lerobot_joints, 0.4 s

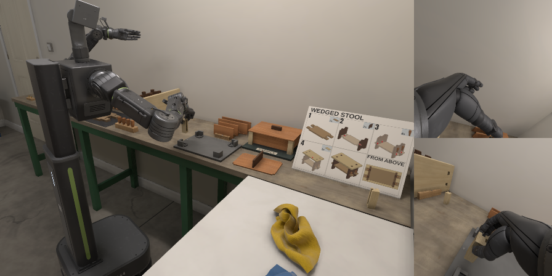R joints 24 68 -36 130 49 -49 47, 461 -191 143, 9 32 -94, 96 23 18, 20, tips 13 21 105, 20 53 106, 5 54 105, -8 35 48, -18 35 43. L joints 36 81 12 126 92 -49 105, 435 250 564, 38 -92 -9, -92 -39 1, 81, tips 13 10 103, 18 -89 104, 3 -89 105, -11 -90 102, -24 -88 86. Torso joints 723. Base. Camera -345 -1298 617, 61 70 -39, 76 -66 0
{"right_j1.pos": 24.4, "right_j2.pos": 67.9, "right_j3.pos": -36.2, "right_j4.pos": 129.7, "right_j5.pos": 49.3, "right_j6.pos": -48.5, "right_j7.pos": 47.1, "right_grip.pos": 24, "right_thumb_x.pos": 13.2, "right_thumb_y.pos": 21.4, "right_thumb_z.pos": 104.9, "right_index_x.pos": 20.2, "right_index_y.pos": 53.4, "right_index_z.pos": 105.6, "right_middle_x.pos": 4.9, "right_middle_y.pos": 53.8, "right_middle_z.pos": 105.4, "right_ring_x.pos": -8.3, "right_ring_y.pos": 35.1, "right_ring_z.pos": 47.5, "right_little_x.pos": -18.3, "right_little_y.pos": 34.7, "right_little_z.pos": 42.9, "left_j1.pos": 35.5, "left_j2.pos": 80.8, "left_j3.pos": 11.7, "left_j4.pos": 126.2, "left_j5.pos": 91.7, "left_j6.pos": -48.9, "left_j7.pos": 105.2, "left_grip.pos": 100, "left_thumb_x.pos": 12.7, "left_thumb_y.pos": 10.3, "left_thumb_z.pos": 103.3, "left_index_x.pos": 17.8, "left_index_y.pos": -89.0, "left_index_z.pos": 104.3, "left_middle_x.pos": 3.3, "left_middle_y.pos": -89.5, "left_middle_z.pos": 105.3, "left_ring_x.pos": -10.6, "left_ring_y.pos": -90.1, "left_ring_z.pos": 102.1, "left_little_x.pos": -23.6, "left_little_y.pos": -87.9, "left_little_z.pos": 85.7, "t1.pos": 723.0, "forward.pos": 0.0, "left.pos": 0.0, "turn_left.pos": 0.0}

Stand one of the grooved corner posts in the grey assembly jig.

{"right_j1.pos": 16.8, "right_j2.pos": 74.1, "right_j3.pos": -35.9, "right_j4.pos": 129.7, "right_j5.pos": 48.6, "right_j6.pos": -38.8, "right_j7.pos": 46.5, "right_grip.pos": 6, "right_thumb_x.pos": 14.6, "right_thumb_y.pos": 35.0, "right_thumb_z.pos": 101.7, "right_index_x.pos": 19.1, "right_index_y.pos": 46.3, "right_index_z.pos": 103.6, "right_middle_x.pos": 4.7, "right_middle_y.pos": 48.7, "right_middle_z.pos": 103.4, "right_ring_x.pos": -8.3, "right_ring_y.pos": 35.7, "right_ring_z.pos": 47.0, "right_little_x.pos": -17.8, "right_little_y.pos": 34.3, "right_little_z.pos": 43.2, "left_j1.pos": 35.6, "left_j2.pos": 81.0, "left_j3.pos": 11.6, "left_j4.pos": 126.2, "left_j5.pos": 91.7, "left_j6.pos": -48.8, "left_j7.pos": 105.3, "left_grip.pos": 100, "left_thumb_x.pos": 12.7, "left_thumb_y.pos": 10.3, "left_thumb_z.pos": 103.3, "left_index_x.pos": 17.8, "left_index_y.pos": -89.0, "left_index_z.pos": 104.3, "left_middle_x.pos": 3.3, "left_middle_y.pos": -89.5, "left_middle_z.pos": 105.3, "left_ring_x.pos": -10.6, "left_ring_y.pos": -90.1, "left_ring_z.pos": 102.1, "left_little_x.pos": -23.6, "left_little_y.pos": -87.9, "left_little_z.pos": 85.7, "t1.pos": 723.0, "forward.pos": -0.1, "left.pos": 0.0, "turn_left.pos": 0.0}
